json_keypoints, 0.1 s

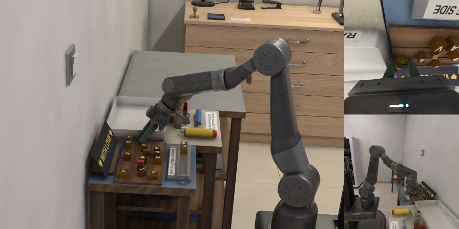R 588 -206 837, 57 7 -82, -13 99 0, 33. Base. Camera 453 1638 1711, 2 -92 -39, -100 -4 4
{"arm": {"points": [519.0, -214.6, 934.5, 591.1, -232.1, 836.5, 584.2, -179.1, 836.5]}, "base": [0.0, 0.0, 0.000]}

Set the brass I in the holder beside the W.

{"arm": {"points": [518.9, -214.5, 934.5, 589.9, -222.6, 836.6, 585.4, -188.5, 836.5]}, "base": [0.0, 0.1, 0.000]}
